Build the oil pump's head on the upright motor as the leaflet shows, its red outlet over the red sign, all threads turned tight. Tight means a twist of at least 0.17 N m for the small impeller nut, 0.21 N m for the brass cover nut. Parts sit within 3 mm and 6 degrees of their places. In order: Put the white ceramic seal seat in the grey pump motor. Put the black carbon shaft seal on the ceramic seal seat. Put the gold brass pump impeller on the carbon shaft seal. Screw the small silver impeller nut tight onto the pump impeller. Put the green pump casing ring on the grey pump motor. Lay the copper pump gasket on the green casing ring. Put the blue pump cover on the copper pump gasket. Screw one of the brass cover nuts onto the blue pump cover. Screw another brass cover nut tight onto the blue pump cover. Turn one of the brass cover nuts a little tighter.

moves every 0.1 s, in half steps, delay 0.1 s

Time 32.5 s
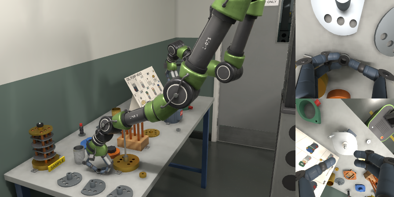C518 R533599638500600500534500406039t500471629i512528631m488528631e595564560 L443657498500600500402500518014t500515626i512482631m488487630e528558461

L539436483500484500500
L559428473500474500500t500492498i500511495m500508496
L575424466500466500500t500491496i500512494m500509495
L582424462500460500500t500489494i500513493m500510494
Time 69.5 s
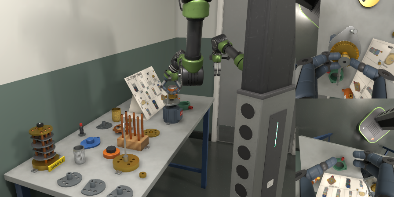C518 R608595673500600500490500401034t500474629i512525630m488525631e641567581 L533614638502600502405501530016t500517629i512483630m488486630e548565546

L499502496502572501500
L501500496501572503500
L501500496501572503500m500502499
L499500496502560501500
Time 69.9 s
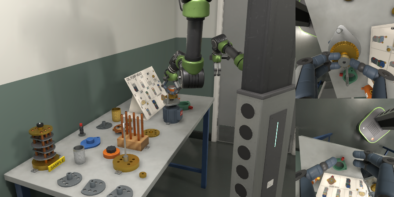C518 R608595673500600500490500401034t500474629i512525630m488525631e641567581 L533615638502600501425501566015t500517629i512483630m488486630e548566540

L499500496502536501500
hold
hold
hold
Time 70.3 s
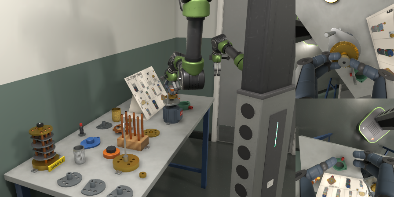C518 R608595673500600500490500401034t500474629i512525630m488525631e641567581 L533615638502600501444500583015t500517628i512484630m488486630e547567537

L503496492499500502500t500496499i500504499m500501500
L506492487497500503500t500499500i500501500
L508490484t500501500i500499500m500499500
L511488480t500501499i500497500m500498500
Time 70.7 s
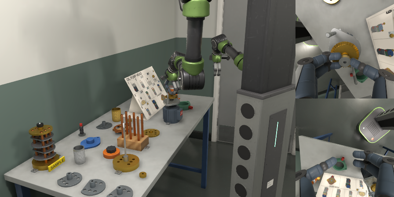C518 R608596673500600500490500401034t500474629i512525630m488525631e641567581 L534614638500600500444500583017t500519630i512484630m488486630e547567536

L511488478t500501498i500495500m500496500
L513488479t500500498i500495500m500495500
L513488481t500506497i500488500m500486500
L513490481t500514507i500481509m500479509
